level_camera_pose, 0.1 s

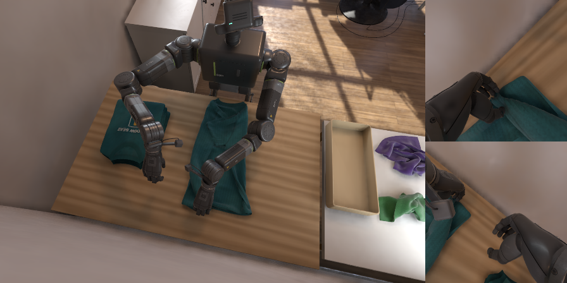R -230 913 259, 1 100 7, -17 7 -98, 34, tips 15 22 124, 21 71 125, 4 72 125, -13 72 122, -28 74 109. L -65 1028 144, -1 100 -4, 38 4 92, 36, tips 15 -21 124, 21 -72 125, 4 -72 125, -12 -73 122, -28 -75 109. Base. Camera 1070, -1 92 40, 100 1 0
R443728315501600507483507402034t500500500i500500500m500500500r500500500l500500500 L484757286499600496538504592036t500500500i500500500m500500500r500500500l500500500 B500500500

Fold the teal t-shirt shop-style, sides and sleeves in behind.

R443728315501600507483507402035t500499500 L484757286499600497537503593036
